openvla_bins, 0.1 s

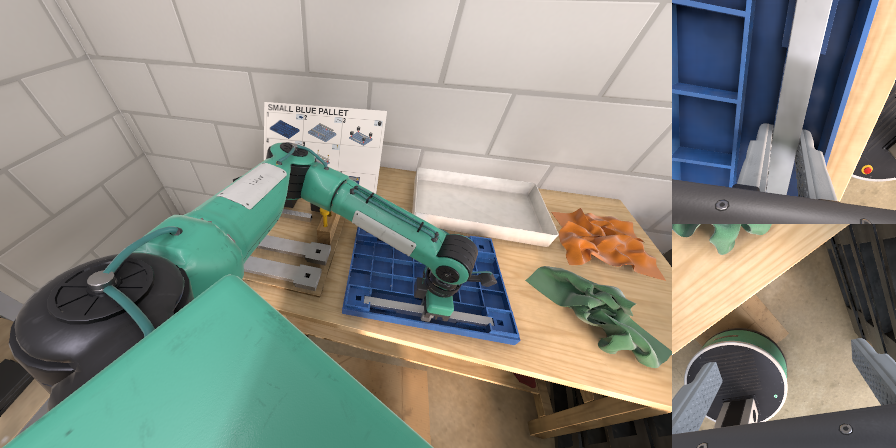R 604 212 325, 0 70 72, 78 45 -44, 110. L 217 210 639, 0 70 71, -19 70 -69, 20. Base. Head 39 46. Camera 1425, 0 -70 -72

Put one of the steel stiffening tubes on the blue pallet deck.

128 128 128 128 128 128 255 128 128 128 127 128 128 73 128 128 128 128 128
